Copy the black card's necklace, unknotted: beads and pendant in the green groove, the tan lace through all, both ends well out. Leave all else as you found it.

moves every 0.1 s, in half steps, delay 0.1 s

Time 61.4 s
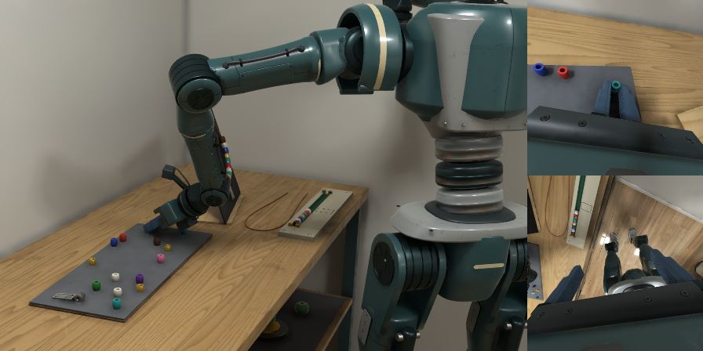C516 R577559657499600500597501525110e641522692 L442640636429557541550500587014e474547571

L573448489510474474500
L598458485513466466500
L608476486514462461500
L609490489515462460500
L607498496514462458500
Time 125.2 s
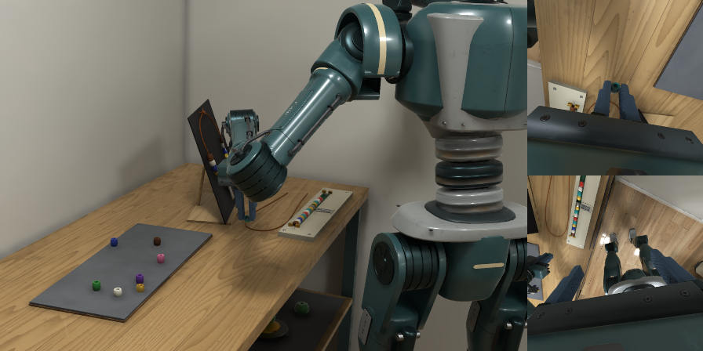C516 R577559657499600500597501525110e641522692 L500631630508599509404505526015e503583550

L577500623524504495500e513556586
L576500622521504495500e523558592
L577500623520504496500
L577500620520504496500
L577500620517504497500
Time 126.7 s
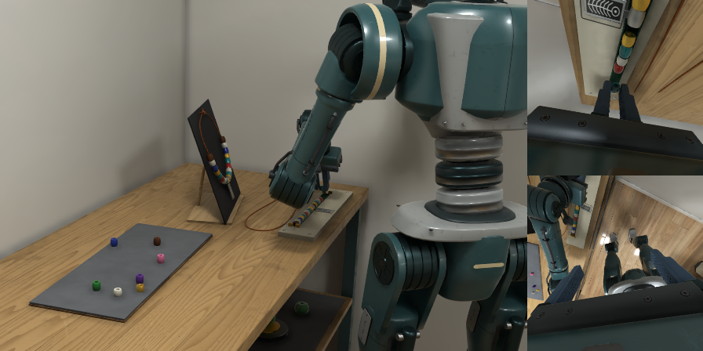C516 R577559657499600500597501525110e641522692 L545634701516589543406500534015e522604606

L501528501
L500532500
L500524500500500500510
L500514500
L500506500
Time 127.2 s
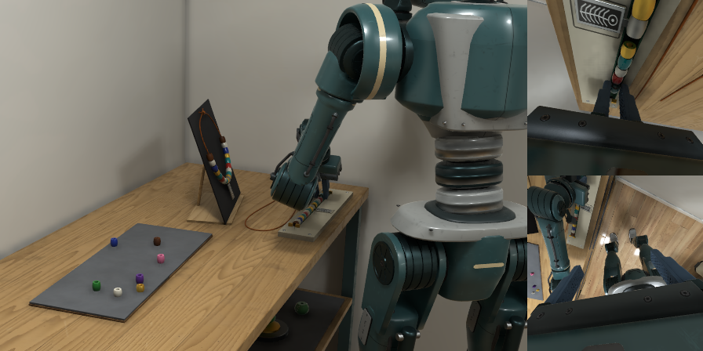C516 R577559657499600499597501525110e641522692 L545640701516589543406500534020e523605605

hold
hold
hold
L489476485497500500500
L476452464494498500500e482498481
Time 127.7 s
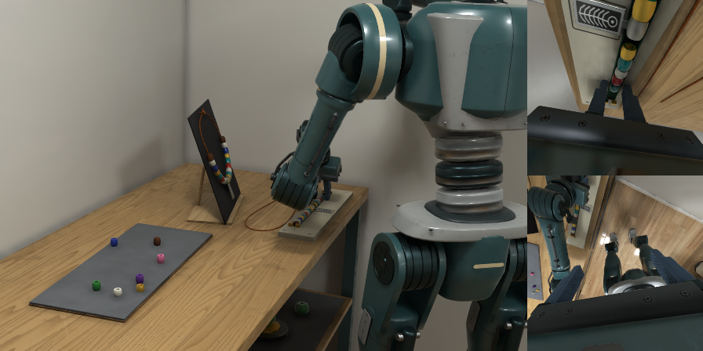C516 R577559657499600499597501525110e641522692 L545640701516589542406500534025e523605605

L455448437492496500500
L440462412489496500506
L429480397487498502500
L425494390486496501500
L425500387483494501500
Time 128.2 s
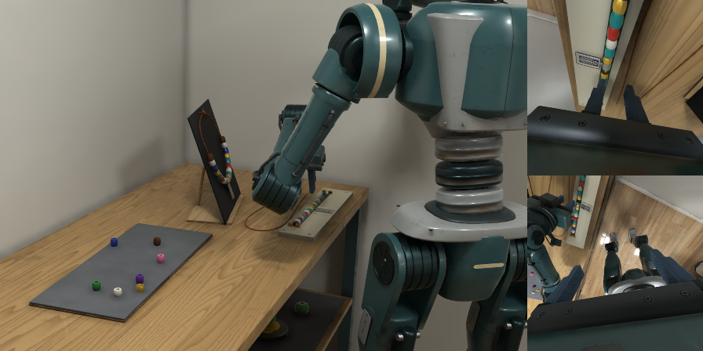C516 R577559657499600499597501525110e641522692 L531630680514593535405502532031e513602592

L425502387482494502500e464466409
L423502388479496502500e468462414
L423502388477494501500e471456419
L423500386475492501500e474452422
L422500384472492504500e480450427
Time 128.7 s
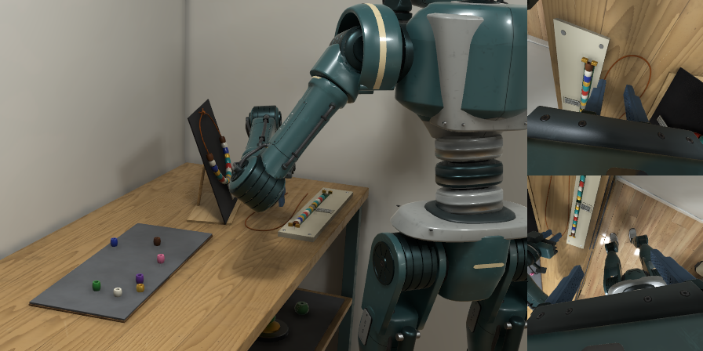C516 R577559657499600499597501525110e641522692 L511630650511598518403506525031e503593568

L422502384469492504500e485452437
L422502384466490504500
L420502383463490504500e474436451
L420502383462488503500e469432460
L420500380459488503500e471434470
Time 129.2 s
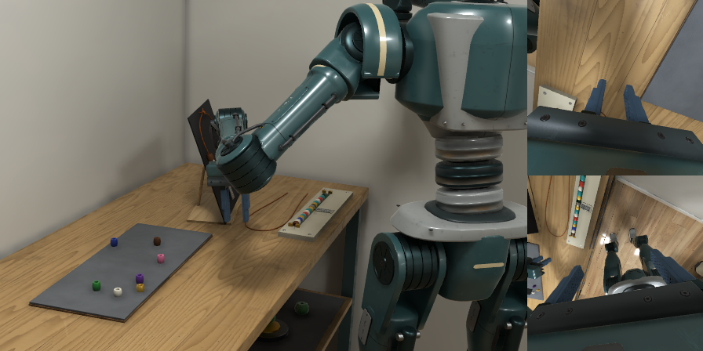C516 R577559657499600499597501525110e641522692 L490630619508599490402509515031e499579551

L422500381455486505500e468434481
L420500383452486505500e469442493
L420500383452486505500e475458501
L422500381449486505500
L422500381448486506500
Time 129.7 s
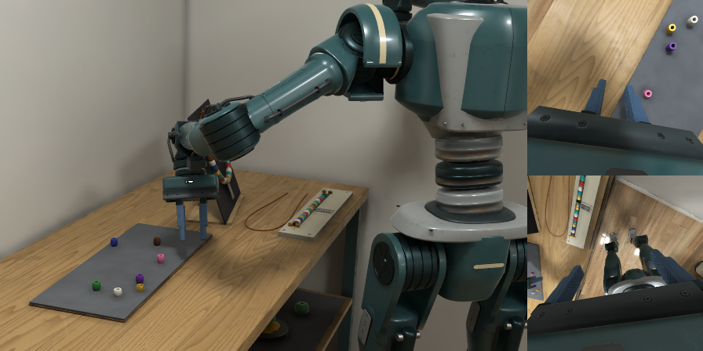C516 R577559657499600499597501525110e641522692 L469630588509587452400509498031e491563546

L425502384446486505500
L429506391449486505500
L441510413459488506500e470486541
L459512441472492504500e473486541
L478506468485496502500e483490528
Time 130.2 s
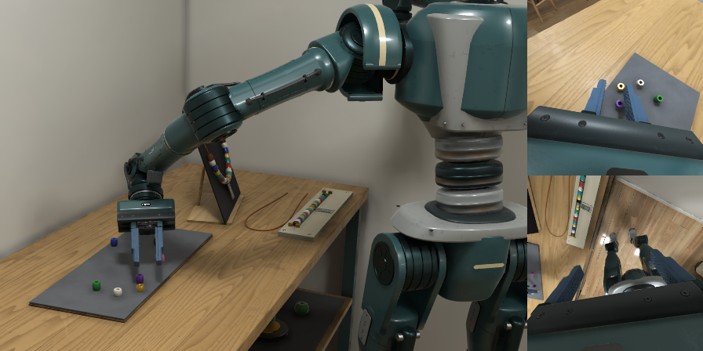C516 R577559657499600500597501525110e641522692 L452632562514561422401501483031e484558554

L491502489
hold
hold
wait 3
L503502500
hold
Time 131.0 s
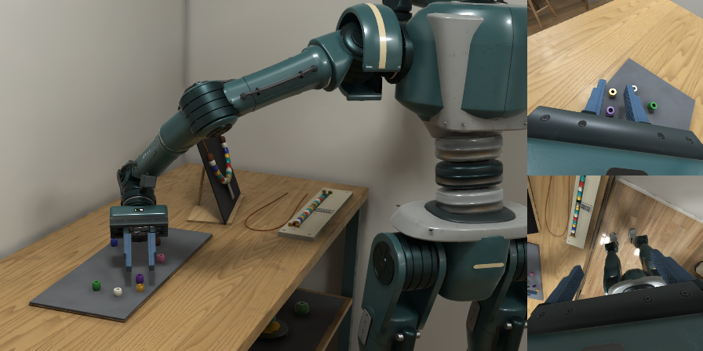C516 R577559657499600499597501525110e641522692 L450633559515557419402500482031e481556557

hold
hold
L500524494
L498544490
L500542492
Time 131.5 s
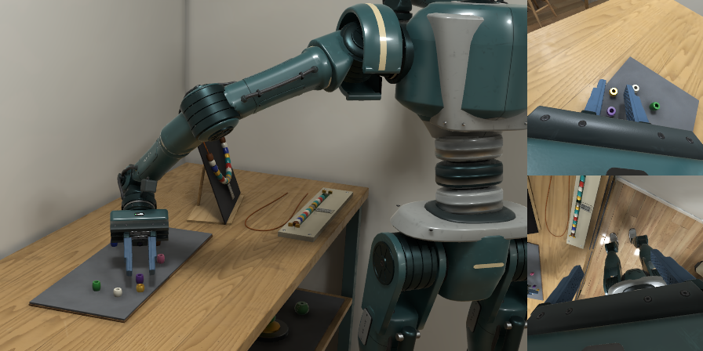C516 R577559657499600500597501525110e641522692 L450636558515557419402500482031e482558558

L500526497500502500500
L501512499
hold
hold
L500500500500500500482
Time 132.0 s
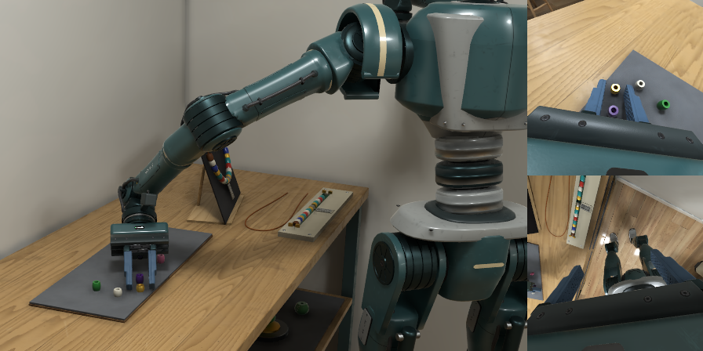C516 R577559657499600500597501525110e641522692 L450641557514557419402500483031e483563559

hold
hold
hold
hold
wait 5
L509474514508502500500
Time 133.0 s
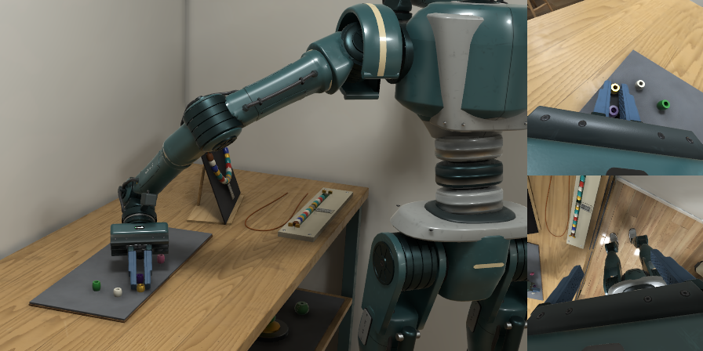C516 R577559657499600500597501525110e641522692 L450641557514557419402500483014e483563559

L523450534517504499500
L544448568530508497500e505452456
L562460595542512495500
L571476609551512495500
L575492616554512495500
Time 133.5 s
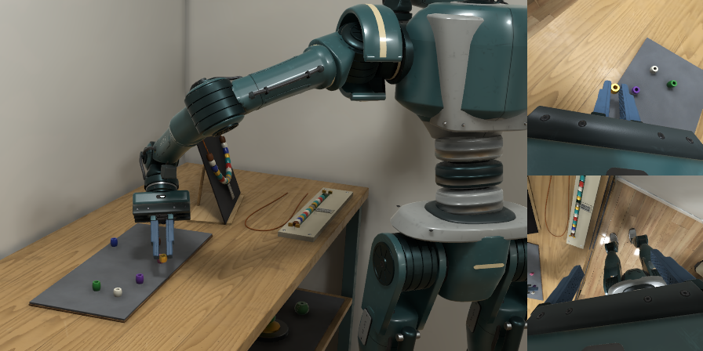C516 R577559657499600499597501525110e641522692 L461631574510576436401506491014e484554550

L577502620552514494500
L579502624551514495500
L581502624551514495500
L581502624549512494500
L579502624546512494500
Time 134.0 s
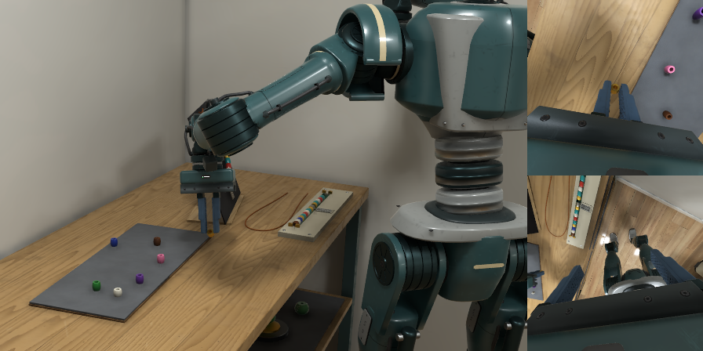C516 R577559657499600500597501525110e641522692 L482630605507597476401510508014e491561546

L579502624542512495500e493528531
L581502624539510496500
L580500626539510496500
L579500624537508496500
L578500621531508496500
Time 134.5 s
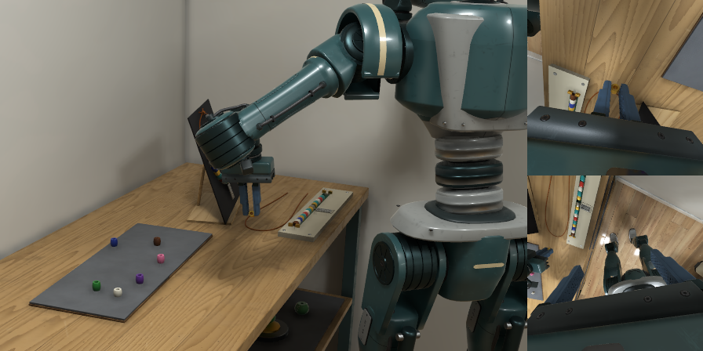C516 R577559657499600500597501525110e641522692 L502630637510599510403508522014e489570555

L578500621528508496500e522576580
L578502621527508498500
L580500623524506498500
L580500623521506498500
L578500621521506498500
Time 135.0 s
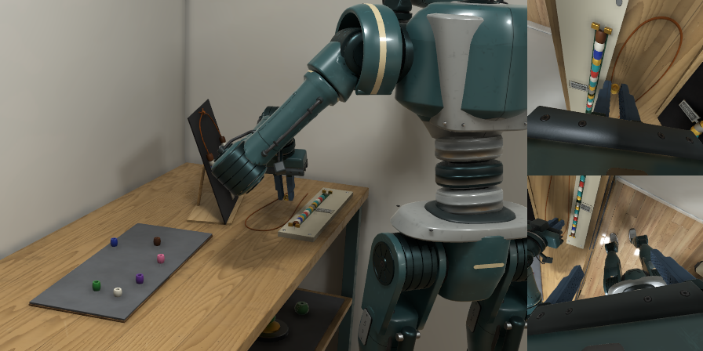C516 R577559656499600500597501525110e641522692 L523630668514594532404504529014e495588576

L578500621520506499500
L578502619517506499500
L575508613515504498500
L560516591513504498500
L542518563510502501500
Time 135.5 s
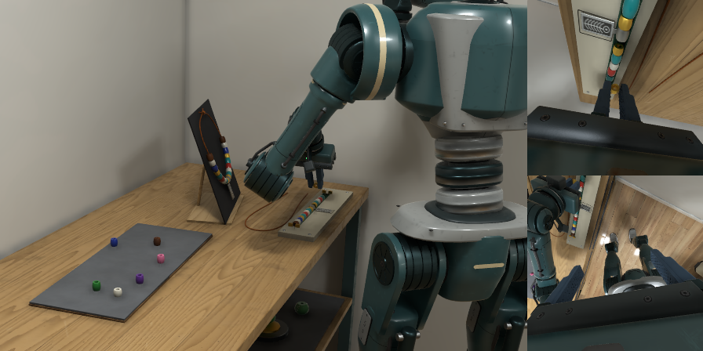C516 R577559657499600500597501525110e641522692 L542632698517588545406502533014e509599602

L523512534
hold
L500500503
hold
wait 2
L501516501
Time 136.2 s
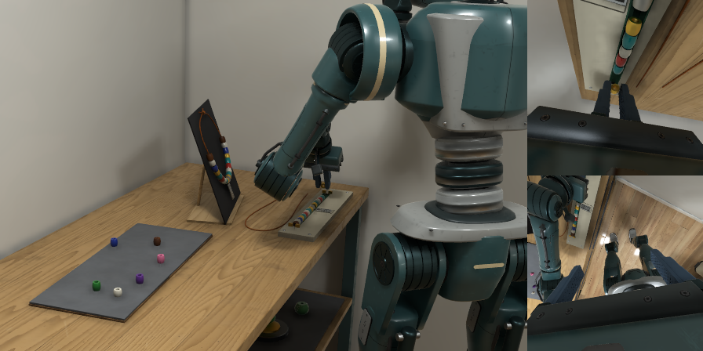C516 R577559657499600500597501525110e641522692 L546634704517586547406500534014e514601608

L501530501500502500500
L501532501
L500524500500500500510
L500514500
hold
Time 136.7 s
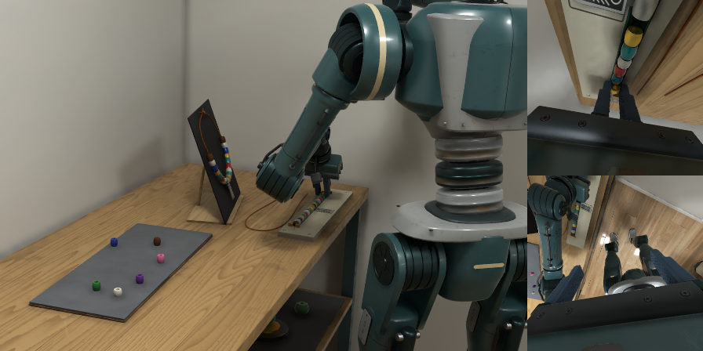C516 R577559657499600499597501525110e641522692 L546640705517586547406500534017e515601607

hold
L500500500
hold
hold
L491476481496504504500
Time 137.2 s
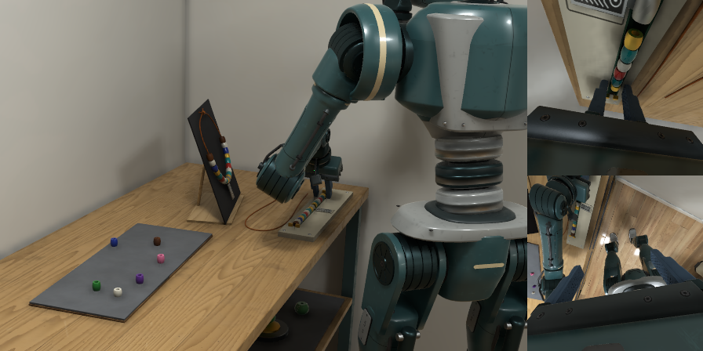C516 R577559657499600500597501525110e641522692 L546640705517586547406500534024e516601607

L479454458493508510500
L460450428488514519500
L447464402483518525506
L435480385479522529500
L430494381477524531500
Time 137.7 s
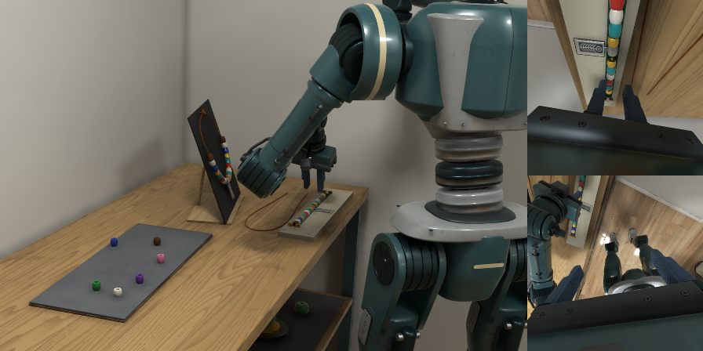C516 R577559657499600499597501525110e641522692 L537631687508593537411490545030e506597601

L427500381477526531500e441454434
L422500381476526532500
L415502386474524534500
L409502392474524534500
L402502396474526534500
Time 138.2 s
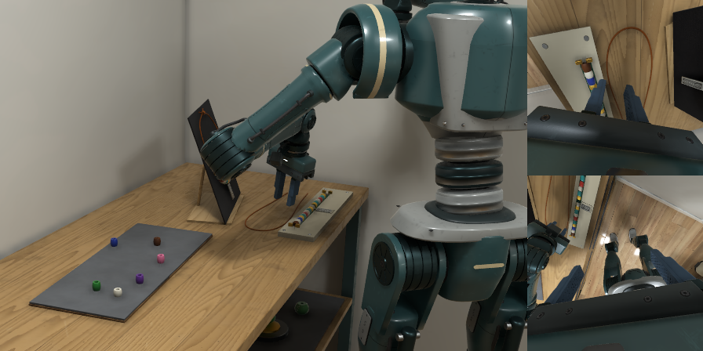C516 R577559657499600499597501525110e641522692 L517630657485598517429478567030e489583584

L397500402476526535500
L390500410476526535500
L385500418474526534500
L381500428474526534500
L377500436477526533500
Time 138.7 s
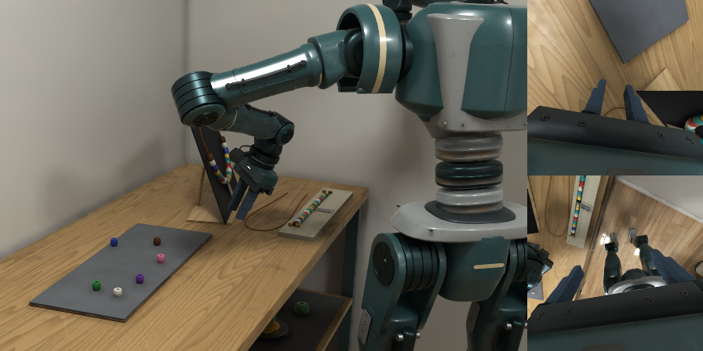C516 R577559657499600499597501525110e641522692 L488630632457590502456477587030e476555572

L376500443477524533500
L371500449477524533500
L369500456477524531500
L371500460477524531500
L371504463479522529500
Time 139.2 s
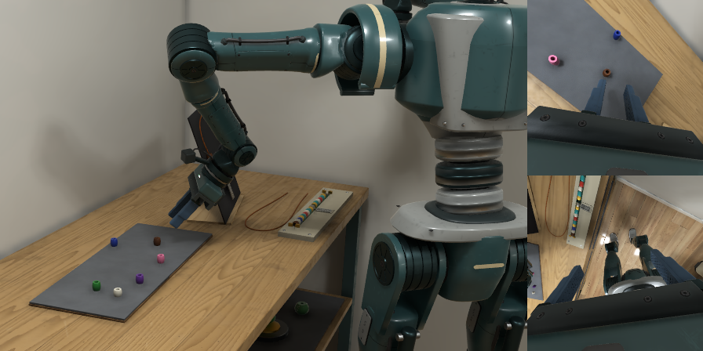C516 R577559657499600499597501525110e641522692 L453630619432573497483487598030e472534574

L378508467481522529500
L403512476484518523500
L434516483488512516500
L467512491
L491504498
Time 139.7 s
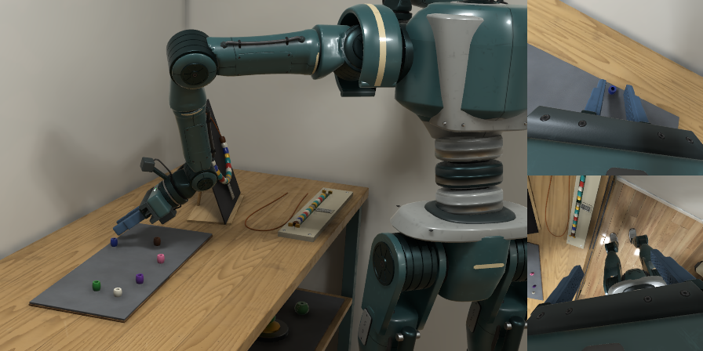C516 R577559657499600500597501525110e641522692 L427633612418558499499501600030e472537573

L501500501
hold
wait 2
L497520500
L494540500
L494538500
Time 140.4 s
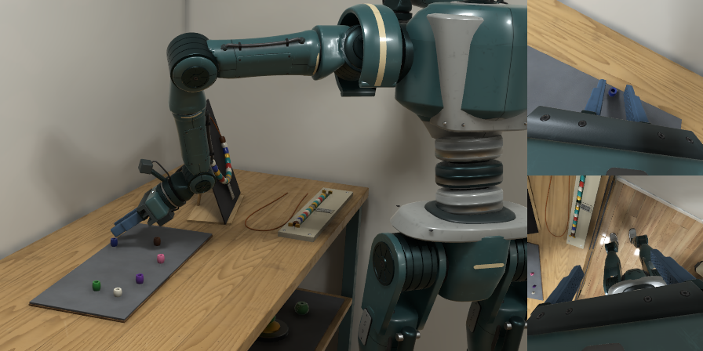C516 R577559657499600499597501525110e641522692 L427635612418558499499500600030e473540572

L496524502501502501500
L497512500
L500504500
hold
L500502500499500499482
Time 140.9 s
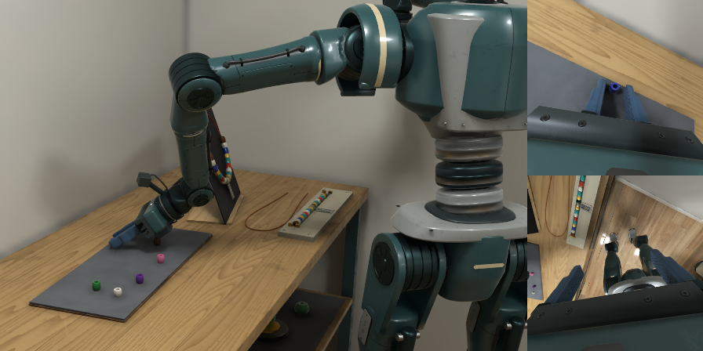C516 R577559657499600500597501525110e641522692 L426640612418557500500500600030e474547570

hold
hold
hold
hold
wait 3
L520476505504496496500
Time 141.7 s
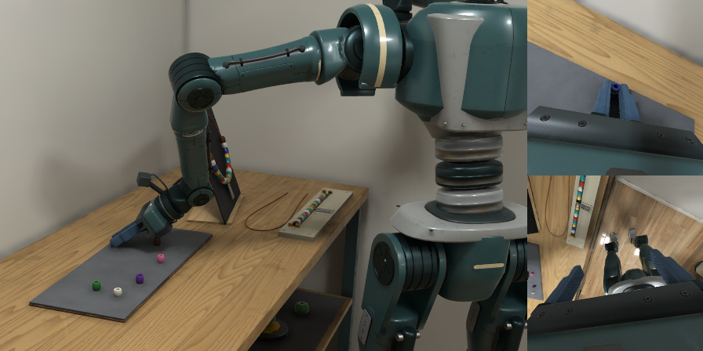C516 R577559657499600500597501525110e641522692 L426640612418557500500500600015e474547570

L546452512507492490500
L580446522512486484500
L609460530516480477500
L625478536519476471500
L632494540520476469500
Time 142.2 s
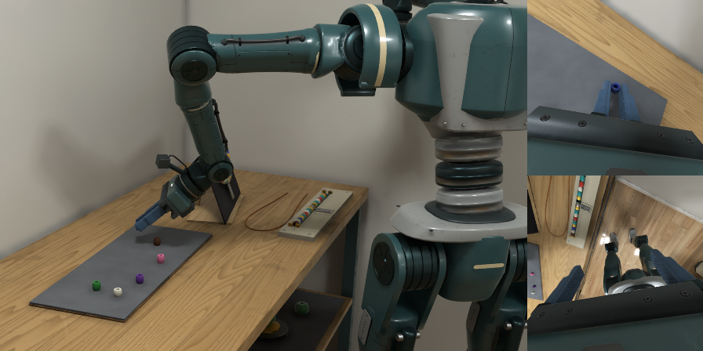C516 R577559657499600499597501525110e641522692 L442631616425566498490492599015e472534574

L635500546521474471500
L632500551521474471500
L631500558521474468500
L629500564523474467500
L623500570523474467500
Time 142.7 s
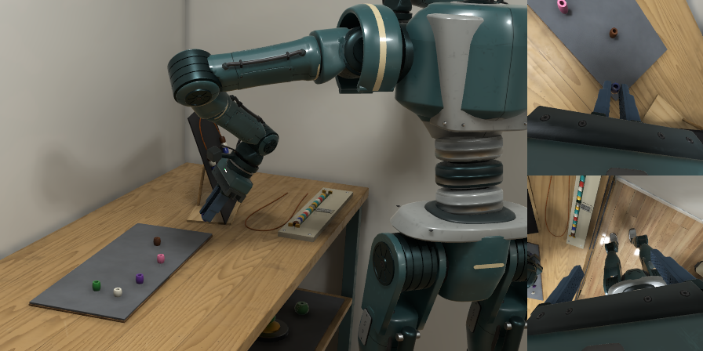C516 R577559657499600500597501525110e641522692 L477630629448585498464480591015e474548572

L619500577521474468500
L614500586521474468500
L608500595524474468500e560610550
L602502602524474468500
L595502607523474469500
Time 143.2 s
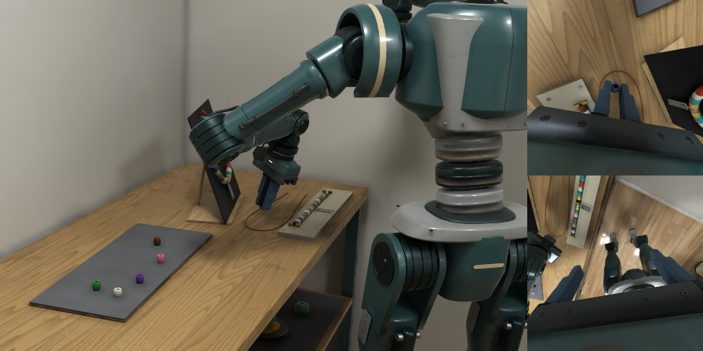C516 R577559657499600500597501525110e641522692 L509630650475596508436477574015e486578580

L589500613523476469500
L584500616523476467500
L578500619523476467500
L573500622523476469500
L570504622521476471500
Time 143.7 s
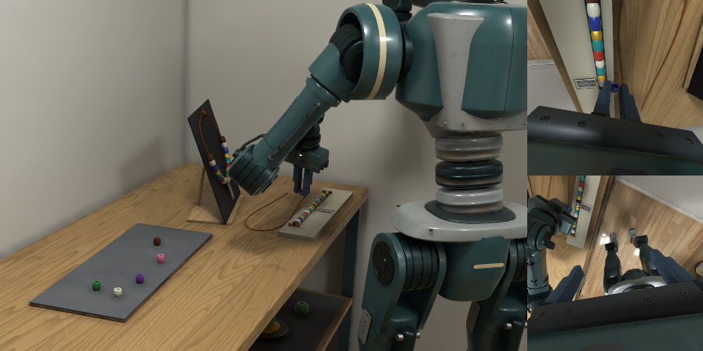C516 R577559657499600500597501525110e641522692 L532630680500597525416487552015e503596600

L564510616520476472500
L549516594518482478500
L532520565514488485500
L514516532507492493500
L502508510
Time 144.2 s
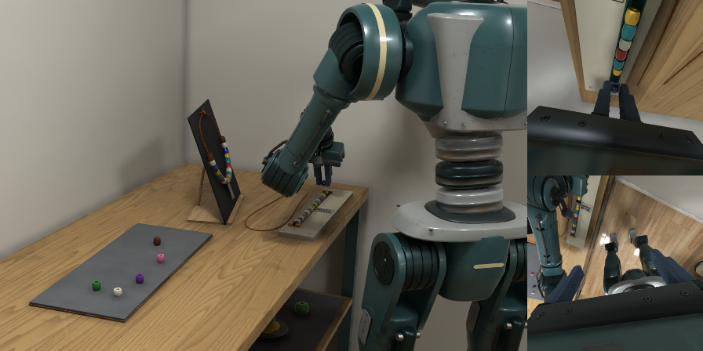C516 R577559657499600500597501525110e641522692 L547633707515590541406500535015e519601614

hold
hold
hold
hold
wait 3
L500516500
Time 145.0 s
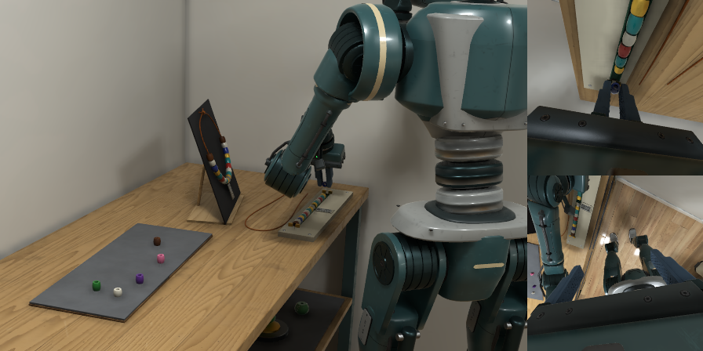C516 R577559657499600499597501525110e641522692 L548634709515589542406500534015e519601615

L500530500
L501532501503502500500
L500522500
L497514489500500500500
L494506480
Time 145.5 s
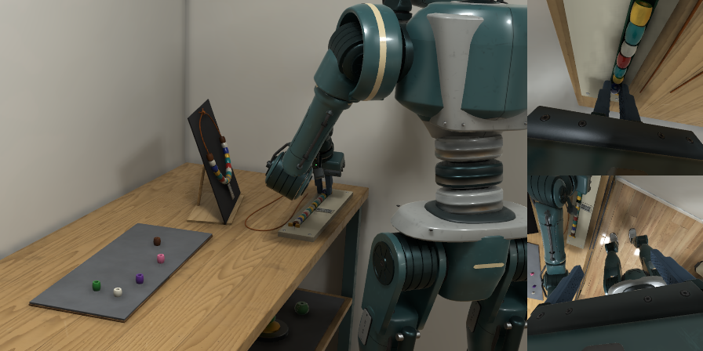C516 R577559657499600499597501525110e641522692 L548640709516589543406500535015e520602613

L492500479
L492498482
L492502485
L495500487
L498500496
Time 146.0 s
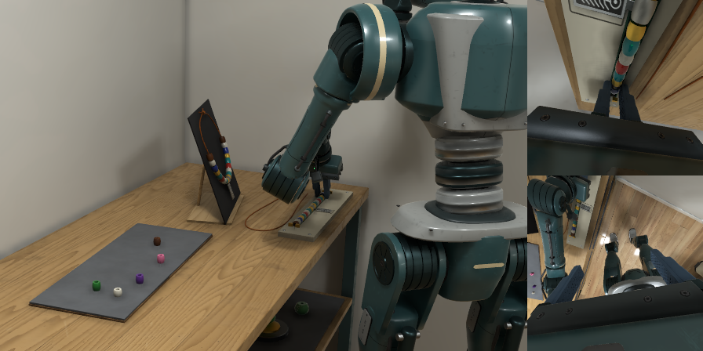C516 R577559657499600499597501525110e641522692 L546641704516589543406500534015e518602608

L501500501500500500510
hold
hold
hold
hold
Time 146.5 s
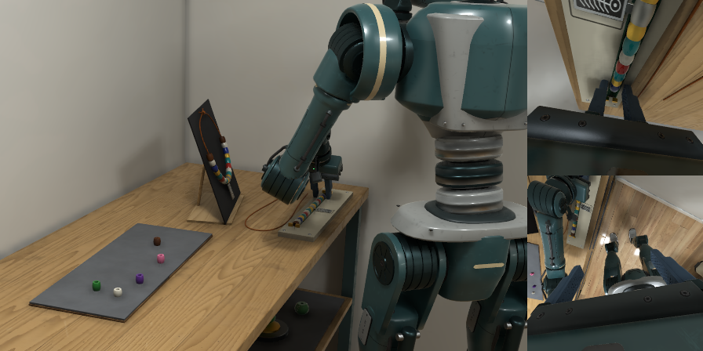C516 R577559657499600500597501525110e641522692 L546641704516589543406500534025e518602608

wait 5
L490476488499500501500
L476454467496500502500
L455450437493500502500
L439462413490498502506
L427480400487498502500
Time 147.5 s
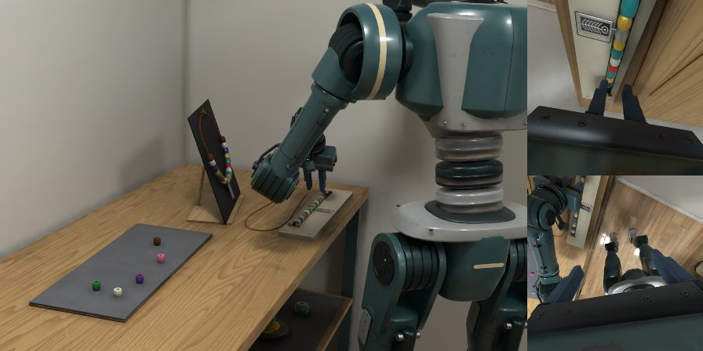C516 R577559657499600499597501525110e641522692 L539632694514591540406500534025e513601604

L425494393486498503500e448472409
L422500390486498503500e451464406
L424502391483498503500e451454406
L422502390483498503500e453442410
L422502390482498505500e457434411
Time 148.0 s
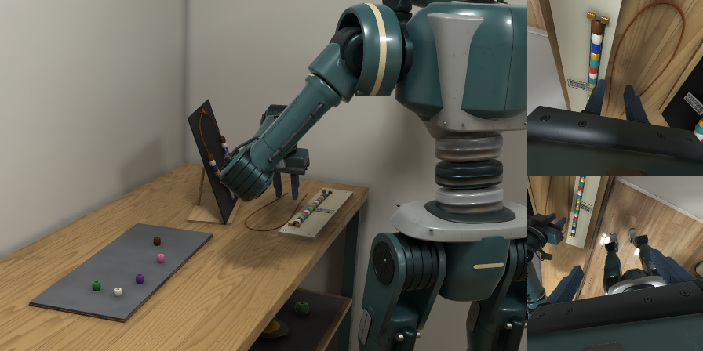C516 R577559657499600499597501525110e641522692 L519630666511595528405501532031e498592580

L421502389479498505500e466430416
L422500390476498505500e474430425
L422500390475498507500e485434431
L421502389473498508500e493442437
L419502387471496508500e502452445
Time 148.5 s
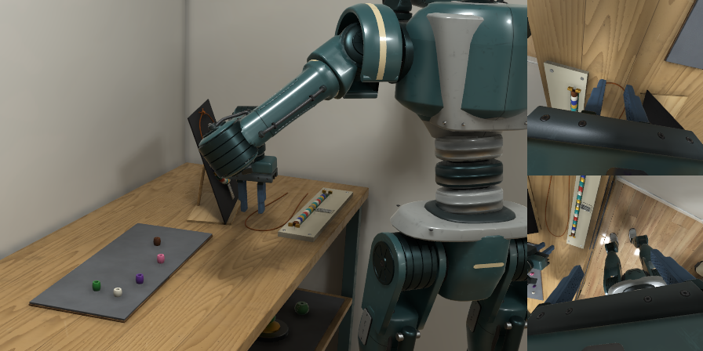C516 R577559657499600499597501525110e641522692 L499630636506599509405503530031e490574558

L419502384468496508500e507458452
L419502384464496510500e507464460
L419502384462496511500
L418500383462496511500
L418500383459496512500e506484481
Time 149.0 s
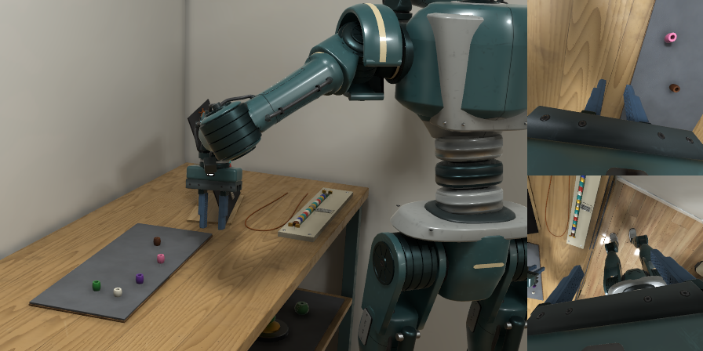C516 R577559657499600499597501525110e641522692 L478630606498598479404503527031e492563545

L419502382457494512500e505492488
L420502383455494513500e496486499
L420500383452494513500
L420500383452496513500
L419502384452496513500e485496516
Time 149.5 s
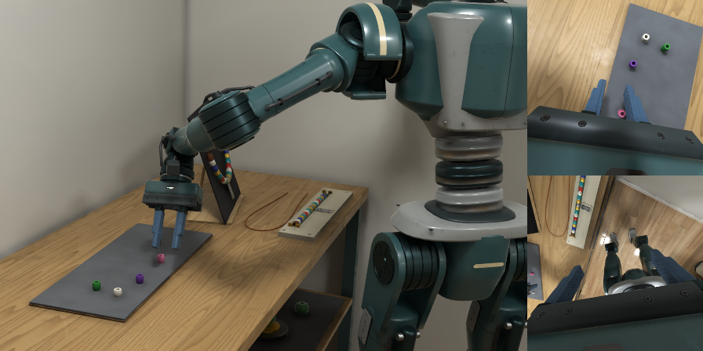C516 R577559657499600500597501525110e641522692 L457630576490581443402503521031e491558543

L425506390454496512500e487508520
L440512412464496510500
L458514439473498508500
L479510467
L492502488494500503500
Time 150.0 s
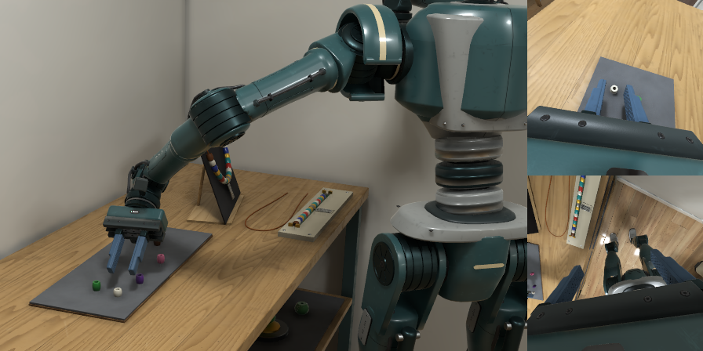C516 R577559657499600499597501525110e641522692 L441633554486558420401501517031e487558549

L500500497
hold
hold
hold
L500524494
L500544492
